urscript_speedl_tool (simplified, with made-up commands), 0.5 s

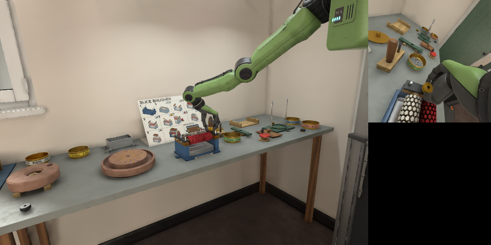R 125 313 1088, 2 100 1, 97 -2 25, 23, tips 15 29 124, 23 69 125, 6 65 125, -11 43 56. Base. Camera 438, -1 25 97, 100 5 0

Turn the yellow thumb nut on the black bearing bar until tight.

speedl(in_tool([0.001, 0.002, 0.001, 0.12, -0.05, -0.69]), a=5)
rq_move(180)
set_thumb([0.000, -0.007, 0.001])
set_index([0.000, 0.000, 0.000])
set_middle([0.000, 0.006, 0.000])
set_ring([0.000, 0.000, 0.000])
set_base([0.000, 0.000, 0.000])
